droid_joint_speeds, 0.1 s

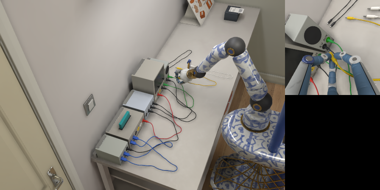R joints 11 27 -4 123 28 -19 143, 588 -176 920, 65 -34 -68, -73 -2 -68, 7, tips 0 -11 144, 11 6 145, -9 5 145. Torso joints 512. Base. Camera 68 1230 2287, 35 -61 -71, -90 -43 -8

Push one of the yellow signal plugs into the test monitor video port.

[0.44, 0.07, 0.82, 0.34, -0.66, -0.65, 0.74, 1.00, 0.000, 0.000, 0.000, 0.000, 0.000, 0.000, 0.002, 0.014, 0.000, 0.000, 0.000, 0.000, 0.00]
